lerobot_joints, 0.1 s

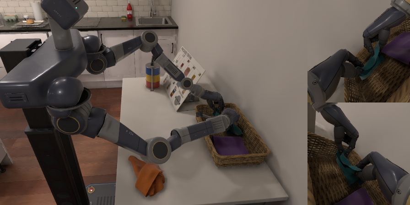R joints 1 61 -51 34 92 -25 -54, 741 62 921, 38 37 -85, 60 60 53, 0, tips 14 39 125, 25 51 126, 7 53 127, -10 43 56, -22 42 51. L joints 25 96 -136 66 158 14 -33, 721 147 928, 42 -14 -90, -85 29 -44, 0, tips 16 -40 125, 25 -51 126, 7 -51 126, -10 -43 56, -22 -42 51. Torso joints 590. Base. Camera 291 -755 1604, 7 83 -55, 100 -8 0
{"right_j1.pos": 1.5, "right_j2.pos": 60.8, "right_j3.pos": -51.4, "right_j4.pos": 34.5, "right_j5.pos": 91.9, "right_j6.pos": -24.6, "right_j7.pos": -53.5, "right_grip.pos": 0, "right_thumb_x.pos": 14.0, "right_thumb_y.pos": 38.7, "right_thumb_z.pos": 125.2, "right_index_x.pos": 24.9, "right_index_y.pos": 50.7, "right_index_z.pos": 125.8, "right_middle_x.pos": 6.6, "right_middle_y.pos": 53.4, "right_middle_z.pos": 126.7, "right_ring_x.pos": -10.0, "right_ring_y.pos": 43.4, "right_ring_z.pos": 55.8, "right_little_x.pos": -21.7, "right_little_y.pos": 41.7, "right_little_z.pos": 50.7, "left_j1.pos": 24.7, "left_j2.pos": 96.3, "left_j3.pos": -136.4, "left_j4.pos": 66.0, "left_j5.pos": 158.0, "left_j6.pos": 13.6, "left_j7.pos": -33.3, "left_grip.pos": 0, "left_thumb_x.pos": 16.3, "left_thumb_y.pos": -40.0, "left_thumb_z.pos": 125.3, "left_index_x.pos": 24.8, "left_index_y.pos": -51.5, "left_index_z.pos": 126.1, "left_middle_x.pos": 7.3, "left_middle_y.pos": -51.0, "left_middle_z.pos": 126.5, "left_ring_x.pos": -10.0, "left_ring_y.pos": -43.5, "left_ring_z.pos": 55.6, "left_little_x.pos": -21.9, "left_little_y.pos": -41.6, "left_little_z.pos": 50.7, "t1.pos": 590.1, "forward.pos": 0.0, "left.pos": 0.0, "turn_left.pos": 0.0}

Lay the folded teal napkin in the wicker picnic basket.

{"right_j1.pos": 2.4, "right_j2.pos": 61.9, "right_j3.pos": -55.8, "right_j4.pos": 35.9, "right_j5.pos": 86.9, "right_j6.pos": -26.3, "right_j7.pos": -45.2, "right_grip.pos": 0, "right_thumb_x.pos": 17.4, "right_thumb_y.pos": 63.2, "right_thumb_z.pos": 115.3, "right_index_x.pos": 20.6, "right_index_y.pos": 38.6, "right_index_z.pos": 121.1, "right_middle_x.pos": 5.2, "right_middle_y.pos": 40.6, "right_middle_z.pos": 119.8, "right_ring_x.pos": -10.2, "right_ring_y.pos": 43.7, "right_ring_z.pos": 55.5, "right_little_x.pos": -21.1, "right_little_y.pos": 40.9, "right_little_z.pos": 51.5, "left_j1.pos": 23.6, "left_j2.pos": 97.3, "left_j3.pos": -138.6, "left_j4.pos": 65.8, "left_j5.pos": 159.9, "left_j6.pos": 11.5, "left_j7.pos": -33.0, "left_grip.pos": 0, "left_thumb_x.pos": 17.4, "left_thumb_y.pos": -64.4, "left_thumb_z.pos": 115.4, "left_index_x.pos": 20.4, "left_index_y.pos": -38.5, "left_index_z.pos": 120.5, "left_middle_x.pos": 5.1, "left_middle_y.pos": -38.9, "left_middle_z.pos": 119.2, "left_ring_x.pos": -10.1, "left_ring_y.pos": -43.7, "left_ring_z.pos": 55.4, "left_little_x.pos": -21.4, "left_little_y.pos": -41.4, "left_little_z.pos": 51.0, "t1.pos": 590.1, "forward.pos": 0.1, "left.pos": 0.0, "turn_left.pos": 0.0}
